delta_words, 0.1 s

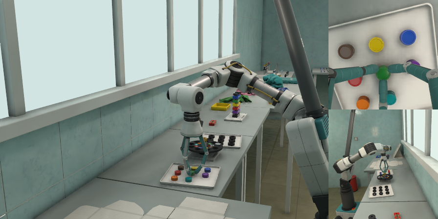R 96 520 1279, 0 100 0, 52 0 -85, 20, tips 0 -16 199, 13 9 199, -15 8 199. Base. Camera 1361, 0 21 98, 100 2 0

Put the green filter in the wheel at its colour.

R right 14 up 22 away 32 close 15t500516495i479487491m520489492 B500500500
